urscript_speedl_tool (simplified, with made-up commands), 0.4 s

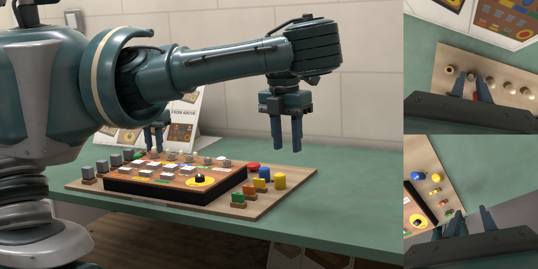R 155 368 1234, 0 100 -1, 73 -1 -68, 40. L -189 491 1731, 0 100 0, 88 0 -48, 25. Base. Camera 530, -2 26 97, 100 9 0

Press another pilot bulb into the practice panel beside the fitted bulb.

right: speedl(in_tool([0.000, 0.000, 0.000, 0.00, 0.00, 0.00]), a=5)
right: rq_move(163)
left: speedl(in_tool([0.000, 0.000, 0.005, 0.00, 0.00, 0.00]), a=5)
left: rq_move(197)
set_base([0.000, 0.000, 0.000])
